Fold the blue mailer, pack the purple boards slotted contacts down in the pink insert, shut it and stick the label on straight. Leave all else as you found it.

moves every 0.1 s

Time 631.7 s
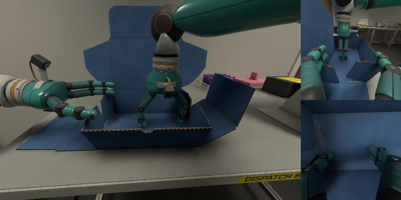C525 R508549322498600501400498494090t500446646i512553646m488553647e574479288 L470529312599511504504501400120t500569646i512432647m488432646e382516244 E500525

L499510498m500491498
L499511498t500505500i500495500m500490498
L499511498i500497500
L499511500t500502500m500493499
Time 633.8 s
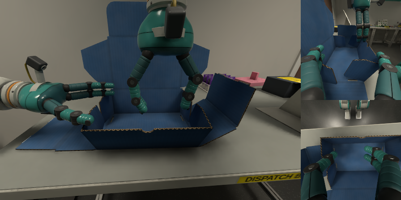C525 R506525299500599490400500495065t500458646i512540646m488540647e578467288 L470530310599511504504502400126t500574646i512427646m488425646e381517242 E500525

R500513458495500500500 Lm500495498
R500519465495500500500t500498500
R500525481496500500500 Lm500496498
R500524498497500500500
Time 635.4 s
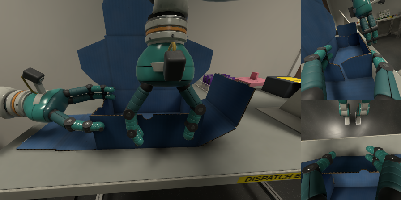C525 R506536293500599483400499496074t500454646i512545646m488545646e579475288 L470534311599510506503525403094t500556651i512444651m488446651e384522240 E500525

R516499495t500506499i500494500m500495500 L499509505495499500500t500482499i500511500m500511500
R528497492500500502500t500501499i500498500m500499500 Lt500484498i500506499m500510499
R538498494503500509500t500507499i500494498m500494499e554496480 L498509504t500490497i500500497m500507498
R545499496505500515500t500499500i500501500m500500499e569497467 L498509504t500497498i500493498m500502499
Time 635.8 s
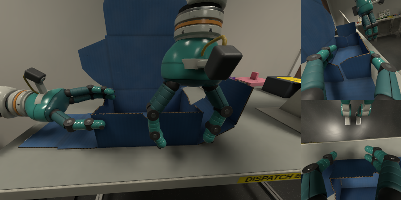C525 R514535290497599484400496495068t500457645i512541646m488542646e593473283 L471534311599510506503525403083t500552649i512457651m488447649e384522240 E500525

R547499499505500517500t500505500i500498500m500496500 Lt500502499i500489498m500498499
R546500502505500517500t500497499i500503499m500502499 Lt500504499i500489498m500496499
R546501502505500517500 Lt500502499i500499498m500503499
R546501502506501517500 Lt500497499i500501499m500503499
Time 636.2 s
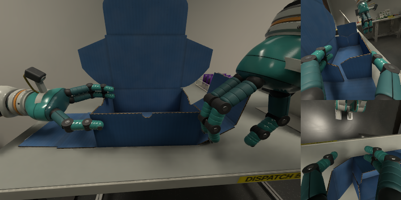C525 R537534290468595494405468494066t500457644i512541645m488541645e622472260 L471534311599510506504525403094t500557647i512446648m488447648e384522240 E500525

R546502504506501517500t500499499 Lt500497499i500502499m500502499
R545504508505500518500 Lt500496499
R542507515505500518500 Lt500498499
R535508524506500516500
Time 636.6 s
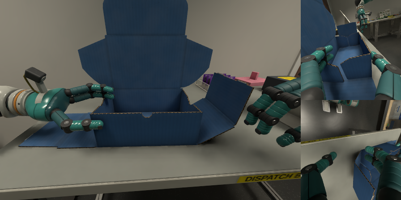C525 R556535293444583503417445491069t500457643i512542645m488542645e636468237 L471534311599510507504525403090t500555646i512448647m488448647e384522240 E500525

R524507534505500512500 Lt500499500i500499500
R513505539503500508500e495516513
R504504535
R499502525 Lt500499500m500499500
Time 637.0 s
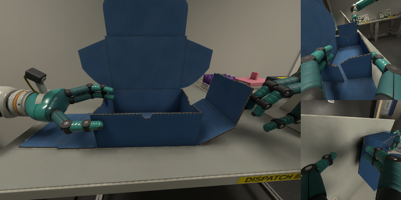C525 R563537307434575508425435488069t500456643i512542645m488542645e634474240 L471534311599510507504525403090t500555645i512448647m488448647e384522240 E500525

R499502512 Lt500499500m500499500
hold
hold
R488501502500500506500
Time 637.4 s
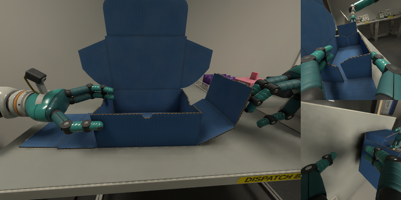C525 R563537311434575508425435488069t500457643i512542645m488542645e633476242 L471534311599510507504525403091t500555645i512448647m488447647e384522240 E500525

R477500503500500512500
R473501502500499513500
R472501502499499513500
R471501502497499512500
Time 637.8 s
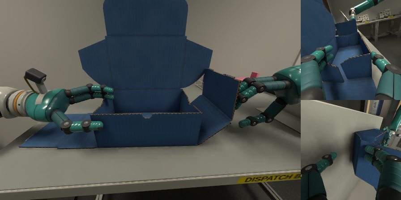C525 R552537312421561506439422488068t500456643i512542644m488542645e632484244 L471534311599510507504525403091t500555645i512448647m488447647e384522240 E500525

R472499502496499509500e492513512
R472497502494499504500e491504516
R471495503493500499500
R471494504494501496500
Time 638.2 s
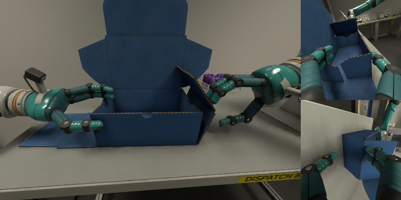C525 R539534312417555501445417494069t500456643i512543644m488542645e628486251 L471534311599510507504525403091t500555645i512448647m488447647e384522240 E500525

R472495503494500495500i500500501
R474495502496500493500
R475494501499500491500
R477494501501500490500
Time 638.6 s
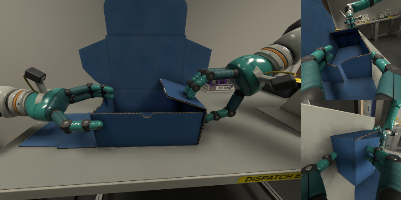C525 R529532312421562498438421498069t500456643i512543645m488542645e622483259 L471534311599510507504525403091t500556645i512448647m488447646e384522240 E500525

R480496501500500489500e487481519
R487500501500500488500i500500499
R494504502500500487500
R496506502500500487500
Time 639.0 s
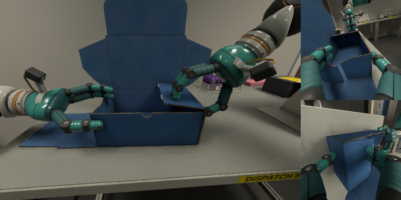C525 R522531312433574498426433498070t500456643i512542645m488542645e617476266 L471534311599510507504525403092t500556645i512448647m488447646e384522240 E500525

R497506502501500488500i500496494
R497507501501500489500i500495493
R498507501500500490500i500495493
R498507501500500490500i500495493
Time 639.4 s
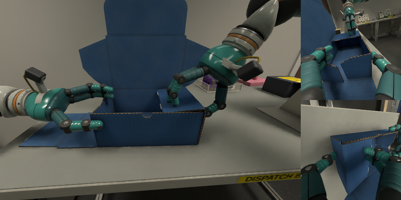C525 R521534312448586499414448497067t500456643i512537638m488542645e612472271 L471534312599510507504525403092t500556645i512448647m488447646e384522240 E500525

R498508501499500489500i500495493
R498510502497500488500i500495495
R499512502494500487500i500496497
R500513502493499487500i500496499
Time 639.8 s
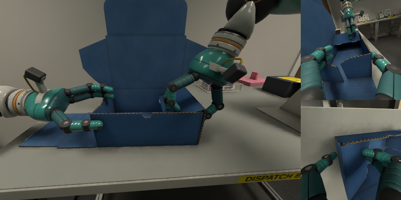C525 R521538312464593495407464499063t500457643i512531631m488543645e605470277 L471534312599510507504525403092t500556645i512448647m488446646e384522240 E500525

R500512502493499488500t500506498i500499500m500496500
R501511501493499490500t500507498i500499500m500495500e479498512
R502510501493499492500t500507496i500498499m500495497
R504509502493499494500
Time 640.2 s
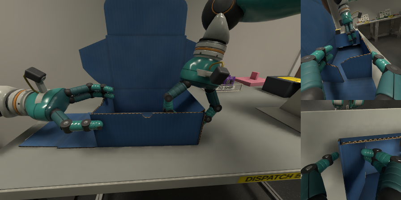C525 R522543312479596484402479501054t500463641i512530630m488539644e596470282 L471534311599510507504525403092t500556645i512448647m488446646e384522240 E500525

R504509502493499496500m500497498
R504508501493499497500t500501498i500498500m500498498
R503507501493499497500
R502505502496499494500t500501498i500498500
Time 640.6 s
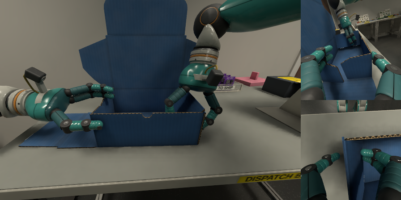C525 R524546312484595474401484501050t500465638i512529630m488536641e591473284 L471534312599510507504525403092t500556645i512448647m488446646e384522240 E500525

R501504501499498492500t500502498i500497500m500498498
R501504501500498492500t500502498i500496500m500497498
R501504501500498493500t500503498m500497498
Rt500502498i500495500m500497498
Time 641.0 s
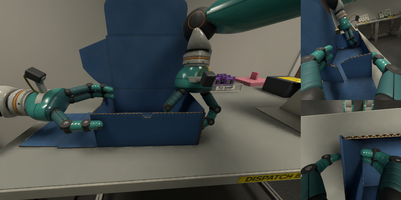C525 R524547312494596472400494499046t500467636i512528630m488534639e586472286 L471534312599510507504525403092t500556645i512448647m488446646e384522240 E500525

R501502502500500498500t500502498m500498498
Rm500498497
Rt500501498i500495499
Rt500501498m500499497
Rm500499498
